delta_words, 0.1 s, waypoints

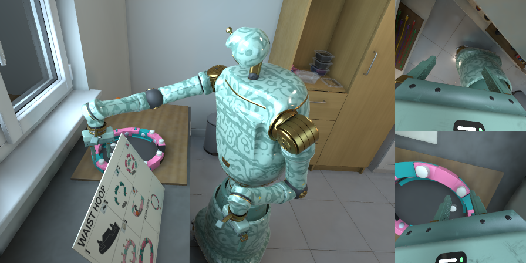R -339 671 798, 0 100 -1, -90 -1 -44, 44. L 204 843 580, 0 100 0, -45 0 89, 110. Base. Camera 1533, 5 54 84, 100 -8 0

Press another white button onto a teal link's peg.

R right 7 up 9 away 51 tipaway 0 L right 0 tipaway 0 B500500500
